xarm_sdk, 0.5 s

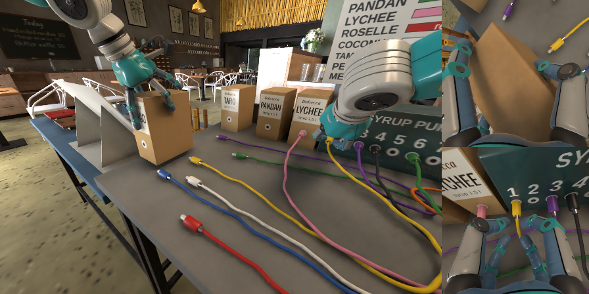R 618 -55 87, 75 -4 -66, -60 -48 -64, 25, tips 0 -19 123, 19 0 123, 0 19 123, -19 0 123. L 464 361 154, 49 -10 -87, -20 -98 0, 77, tips 0 42 123, 76 0 122, 0 -48 123, -81 0 119. Base. Head 26 28. Camera 160 41 247, 80 39 -46, 44 -90 0
right.set_servo_cartesian([618.2, -54.8, 87.4, -136.0, -22.8, -71.6])
right.set_gripper_position(167)
right.move_thumb(0.0, -19.1, 123.1)
right.move_index(18.9, 0.0, 122.7)
right.move_middle(0.0, 19.1, 123.1)
right.move_ring(-19.1, 0.0, 123.1)
left.set_servo_cartesian([464.0, 360.8, 154.1, -179.8, -30.0, -11.6])
left.set_gripper_position(519)
left.move_thumb(0.0, 41.9, 122.6)
left.move_index(75.6, 0.0, 121.6)
left.move_middle(0.0, -48.4, 123.3)
left.move_ring(-81.3, 0.0, 118.9)
base.move(0.0, 0.0, 0.0)
head.move(25.8, 27.6)

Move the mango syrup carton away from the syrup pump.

right.set_servo_cartesian([618.0, -55.7, 87.6, -135.9, -22.7, -71.6])
right.move_thumb(0.0, -18.4, 122.6)
right.move_index(18.9, 0.0, 122.6)
right.move_middle(0.0, 18.8, 122.4)
right.move_ring(-19.6, 0.0, 122.9)
left.set_servo_cartesian([456.5, 361.0, 147.8, -179.7, -30.1, -11.8])
left.set_gripper_position(420)
left.move_thumb(0.0, 5.8, 107.9)
left.move_index(75.5, 0.0, 121.6)
left.move_middle(0.0, 2.6, 101.3)
left.move_ring(-76.1, 0.0, 121.6)
head.move(25.7, 27.6)
